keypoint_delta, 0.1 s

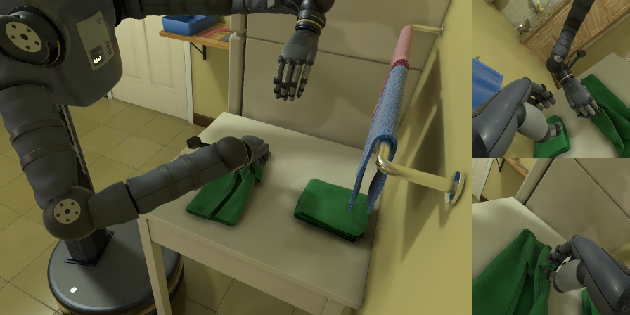R 53 560 692, 13 95 29, 37 -32 87, 0, tips 16 45 121, 20 59 124, 5 59 124, -13 57 122, -27 59 109. L 128 346 715, -5 100 -8, 43 9 90, 35, tips 15 -22 124, 21 -72 126, 4 -72 125, -12 -73 122, -27 -75 110. Base. Camera 1422, 2 61 79, 100 -4 0

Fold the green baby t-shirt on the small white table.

R498497508494500497492501499t500505498i500495498m500499499r500500500l500500500 L500500500t500500500i499500500m500500500r500501500l500500500 B500500500
